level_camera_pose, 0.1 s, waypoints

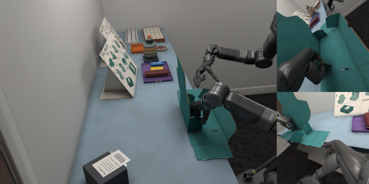R 343 698 1323, 21 62 -75, -98 9 -20, 96, tips 15 -12 123, 24 105 125, 7 106 126, -10 40 67, -22 39 60. L 208 676 914, -11 99 -2, 32 2 -95, 0, tips 17 -37 105, 19 -51 108, 7 -46 61, -10 -42 56, -22 -42 51. Base. Camera 1617, -4 48 87, 100 8 0
R586675581521562425402509480096t500500500i500500500m500500500r500500500l500500500 L552669479489599498532502405000t500500500i500500500m500500500r500500500l500500500 B500500500

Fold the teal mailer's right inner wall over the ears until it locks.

R585685578521561423402510482096t501500500i500502499l500500501 L553673479491600498532501405000t504477486i505521481m500501501r500501501
